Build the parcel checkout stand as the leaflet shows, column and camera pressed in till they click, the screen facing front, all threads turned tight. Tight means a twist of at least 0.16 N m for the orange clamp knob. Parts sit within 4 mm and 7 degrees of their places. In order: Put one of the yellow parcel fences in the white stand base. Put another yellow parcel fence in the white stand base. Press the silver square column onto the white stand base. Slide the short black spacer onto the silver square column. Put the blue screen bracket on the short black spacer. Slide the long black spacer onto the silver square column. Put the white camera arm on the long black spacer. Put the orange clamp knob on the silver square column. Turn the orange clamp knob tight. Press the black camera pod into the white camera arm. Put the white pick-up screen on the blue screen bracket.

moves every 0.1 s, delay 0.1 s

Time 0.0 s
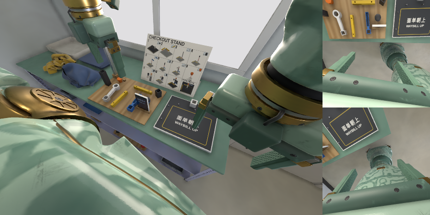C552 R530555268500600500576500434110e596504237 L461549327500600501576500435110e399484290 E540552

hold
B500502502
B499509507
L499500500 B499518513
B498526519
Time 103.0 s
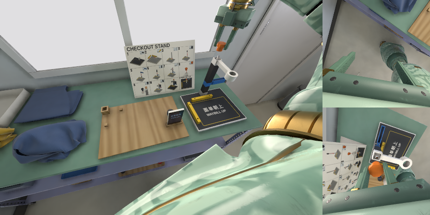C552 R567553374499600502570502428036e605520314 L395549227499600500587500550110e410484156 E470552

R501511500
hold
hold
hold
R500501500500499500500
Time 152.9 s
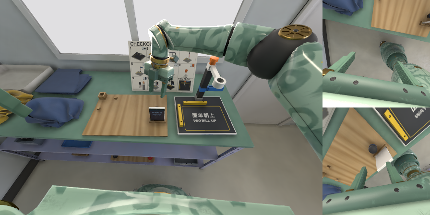C552 R493590336489598482582498443053e557527301 L411549286500600501600500492110e383485219 E504552

R498539500
R499537500
R500530500
R500521500
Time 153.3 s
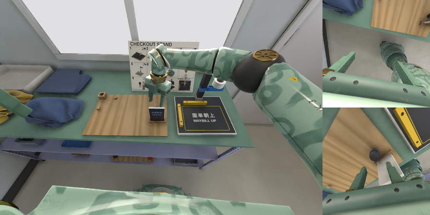C552 R492607336488598481585500447053e555537302 L411549286500600501600500492110e383485219 E504552

R500511500
hold
hold
hold
R501505500
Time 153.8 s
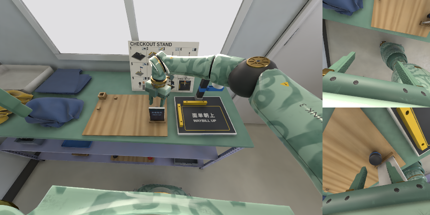C552 R492611336488598482584500446053e554541302 L411549286500600501600500492110e383485219 E504552

R501511500501499500500
R500515500
R499517499500500500500
R500516499
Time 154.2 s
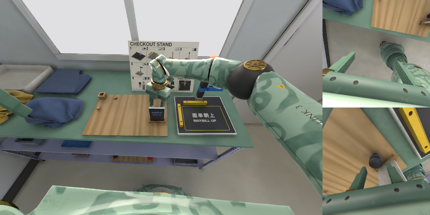C552 R492615336488598482585501447053e553544302 L411549286500600501600500492110e383485219 E504552

R500512500
R500507500
hold
hold
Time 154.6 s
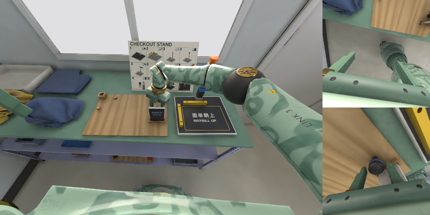C552 R492621336488598482585500447053e552547301 L411549286500600501600500492110e383485219 E504552

R500500499500500500460
R500500500500500500460
R500500500500500500462
hold
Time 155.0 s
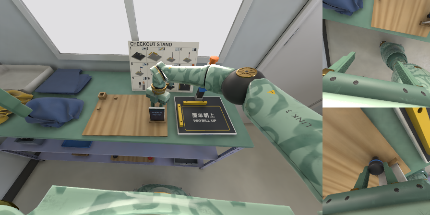C552 R492621336488598482585500447038e552547301 L411549286500600501600500492110e383485219 E504552

hold
hold
R500491499
R500480499
R501467500
